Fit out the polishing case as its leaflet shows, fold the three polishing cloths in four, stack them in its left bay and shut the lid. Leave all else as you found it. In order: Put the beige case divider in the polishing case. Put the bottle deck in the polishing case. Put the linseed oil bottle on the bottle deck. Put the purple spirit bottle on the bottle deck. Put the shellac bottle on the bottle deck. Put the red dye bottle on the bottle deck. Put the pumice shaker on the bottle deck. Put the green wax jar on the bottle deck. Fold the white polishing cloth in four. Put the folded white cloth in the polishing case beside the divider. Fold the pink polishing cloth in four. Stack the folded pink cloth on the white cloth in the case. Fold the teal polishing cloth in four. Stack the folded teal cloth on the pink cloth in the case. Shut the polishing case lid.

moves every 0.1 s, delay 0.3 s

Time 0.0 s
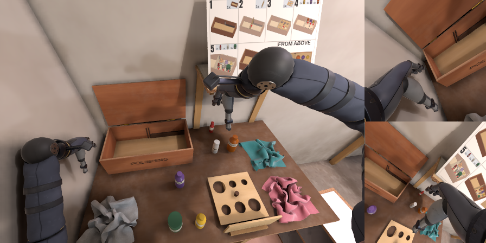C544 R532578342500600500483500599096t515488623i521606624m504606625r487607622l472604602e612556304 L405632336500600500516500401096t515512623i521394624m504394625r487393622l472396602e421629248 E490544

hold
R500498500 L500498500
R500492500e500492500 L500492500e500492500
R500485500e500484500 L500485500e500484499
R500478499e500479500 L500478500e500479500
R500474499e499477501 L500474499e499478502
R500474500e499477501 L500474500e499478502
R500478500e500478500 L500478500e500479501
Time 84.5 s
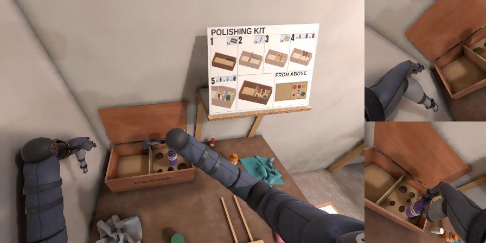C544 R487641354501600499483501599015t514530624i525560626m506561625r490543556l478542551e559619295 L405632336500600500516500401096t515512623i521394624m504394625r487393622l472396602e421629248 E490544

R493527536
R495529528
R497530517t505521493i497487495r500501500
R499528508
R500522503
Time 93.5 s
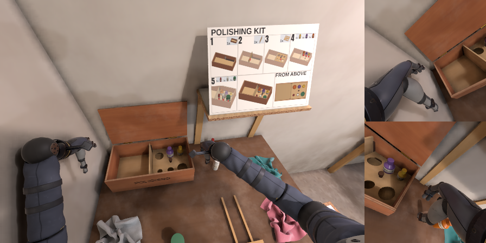C544 R534663355500600500491500600042t515519625i524575625m506576626r490541565l479539559e596618276 L405632336500600500516500401096t515512623i521394624m504394625r487393622l472396602e421629249 E490544

R540502511500504499500
R539502513500503499500
R538503513499503500500
R538503514500503500500
R537505513500503500500
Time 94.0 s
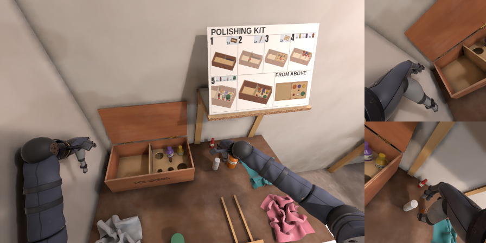C544 R555664359501600500496500600042t515519625i524575625m506576626r490541565l479539559e608610272 L405632336500600500516500401096t515512623i521394624m504394625r487393622l472396602e421629249 E490544

R533509512500503500500
R520517508
R507524503
R500523499
R499516499
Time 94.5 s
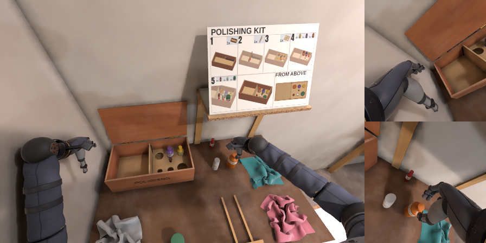C544 R572669366500600499501501600042t515519625i524575625m506576626r490541565l479539559e612606272 L405632336500600500516500401096t515512623i521394624m504394625r487393622l472396602e420629249 E490544

R500508500
hold
hold
hold
Rt500505500i500495500m500494500
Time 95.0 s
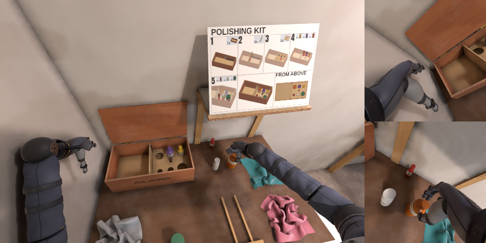C544 R573676366500600500501500600042t515519625i524575625m506576626r490541565l479539559e609609272 L405632336500600500516500401096t515512623i521394624m504394625r487393622l472396602e421629249 E490544

hold
Rt500505500i500495500m500494500
Rt500505500i500495500m500494500
Rt500505500i500495500m500494500
Rt500505500i500495500m500494500
Rt500502500i500495500m500499500
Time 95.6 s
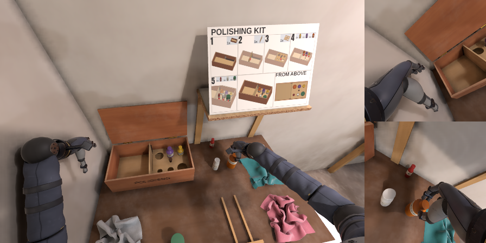C544 R573676366500600500501500600029t515524625i524569625m506568626r490541565l479539559e609609272 L405632336500600500516500401096t515512623i521394624m504394625r487393622l472396602e421629249 E490544

Rt500500499i500495500m500499499
Rt500503499i500499500m500497499
Rt501512497i499496499m500493498r500500499l500500499
Rt502519495i499494498m500491497r500500497l500500497
Rt502519495i499493497l501500497
